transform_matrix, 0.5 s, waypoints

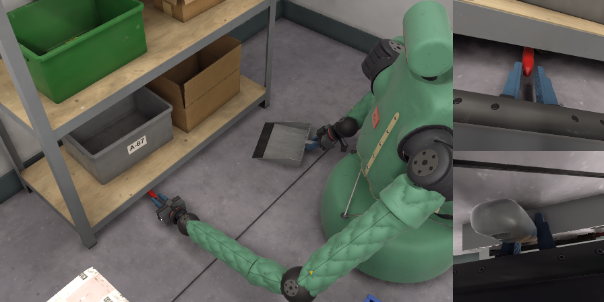R 241 -416 31, 64 -24 -73, 35 94 0, 22. L 906 -157 37, 63 -76 -16, -77 -64 0, 22. Camera 663 1032 1548, -2 -69 -73, -100 5 -2
right matrix: -0.679 0.353 0.644 0.241 0.257 0.936 -0.241 -0.416 -0.688 0.001 -0.726 0.031; gripper: 0.022
left matrix: 0.101 -0.772 0.627 0.906 -0.123 -0.635 -0.762 -0.157 0.987 0.000 -0.159 0.037; gripper: 0.022

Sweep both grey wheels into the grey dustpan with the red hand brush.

right matrix: -0.683 0.352 0.640 0.241 0.261 0.936 -0.237 -0.416 -0.683 0.005 -0.731 0.031; gripper: 0.000
left matrix: 0.079 -0.890 0.449 0.888 -0.152 -0.456 -0.877 -0.187 0.985 0.001 -0.172 0.036; gripper: 0.000
